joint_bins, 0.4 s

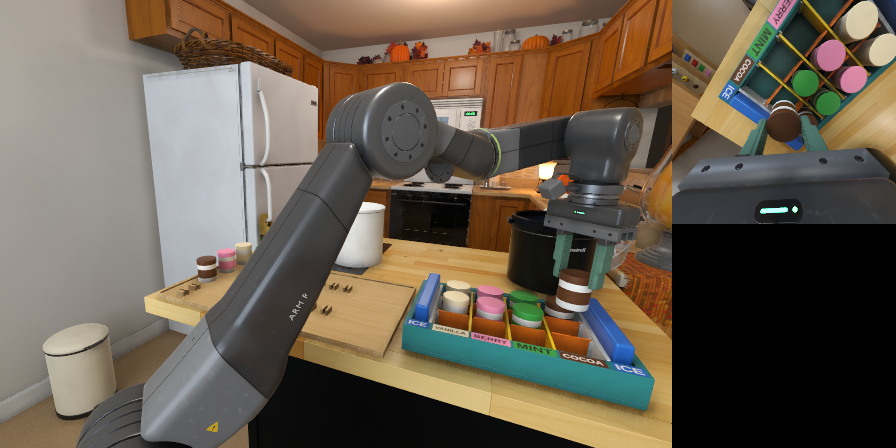R joints 7 46 35 0 100 6, 686 -147 144, 0 1 -100, 24 97 0, 46. Torso joints 357. Base. Camera 66 -331 337, 56 80 -22, 82 -57 2

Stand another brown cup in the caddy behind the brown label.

128 128 129 128 126 128 100 128 128 128 128
